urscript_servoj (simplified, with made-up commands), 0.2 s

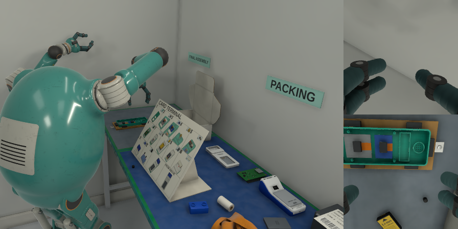R joints 121 40 -103 75 115 -74 93, 559 -69 156, 1 -2 -100, 77 -64 2, 92, tips 0 -57 146, 12 52 147, -12 51 147. L joints 48 54 9 129 -154 54 72, 567 279 491, 95 -20 23, -7 61 79, 33, tips 0 26 146, 12 -24 147, -12 -25 147. Torso joints 450. Base. Camera -792 -803 659, 87 34 -35, 37 -93 4
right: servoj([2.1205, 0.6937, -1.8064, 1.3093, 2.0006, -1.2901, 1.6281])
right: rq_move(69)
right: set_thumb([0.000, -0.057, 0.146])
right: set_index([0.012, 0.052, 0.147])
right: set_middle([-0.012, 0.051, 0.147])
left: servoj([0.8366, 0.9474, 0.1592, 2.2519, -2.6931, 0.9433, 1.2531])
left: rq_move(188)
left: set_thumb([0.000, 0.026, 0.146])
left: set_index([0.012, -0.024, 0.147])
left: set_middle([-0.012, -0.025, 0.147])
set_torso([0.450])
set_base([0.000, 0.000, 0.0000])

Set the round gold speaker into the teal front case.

right: servoj([2.1408, 0.8378, -1.8023, 1.4023, 1.9954, -1.3206, 1.5395])
right: rq_move(102)
right: set_thumb([0.000, -0.051, 0.146])
right: set_index([0.012, 0.041, 0.147])
right: set_middle([-0.012, 0.039, 0.147])
left: servoj([0.8336, 0.9450, 0.1574, 2.2520, -2.6955, 0.9431, 1.2531])
left: set_thumb([0.000, 0.025, 0.146])
left: set_middle([-0.012, -0.024, 0.147])
set_base([0.000, 0.000, -0.0001])
